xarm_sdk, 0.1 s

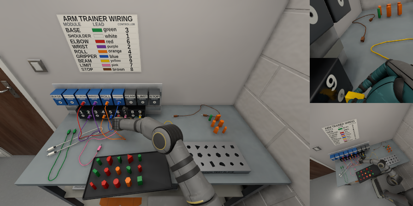R 604 256 59, 81 10 -57, -5 -97 -24, 2, tips 13 29 105, 13 49 106, 6 38 53. Base. Camera 25 159 667, 77 -1 -63, -1 -100 0
arm.set_servo_cartesian([603.6, 256.4, 58.6, -157.2, -51.5, -21.2])
arm.set_gripper_position(20)
arm.move_thumb(13.4, 28.8, 104.6)
arm.move_index(13.2, 49.0, 105.6)
arm.move_middle(5.7, 37.6, 52.9)
base.move(0.0, 0.0, 0.0)

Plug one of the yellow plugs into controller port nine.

arm.set_servo_cartesian([604.3, 256.4, 58.5, -157.2, -51.6, -21.2])
arm.set_gripper_position(0)
arm.move_thumb(15.5, 42.6, 99.7)
arm.move_index(15.4, 35.1, 100.4)
arm.move_middle(5.7, 37.5, 53.4)
base.move(0.1, -0.1, 0.0)
